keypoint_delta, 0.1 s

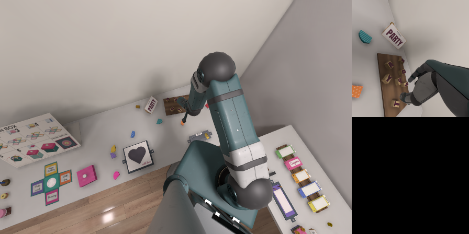R 59 863 425, 25 94 23, -68 0 73, 21, tips 15 21 124, 15 72 125, 6 44 74. Base. Head 31 69. Camera 984, 0 93 36, 100 0 0

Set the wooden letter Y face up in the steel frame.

R471546497505498509494498510t500500500i500500500m500500500 B500500500
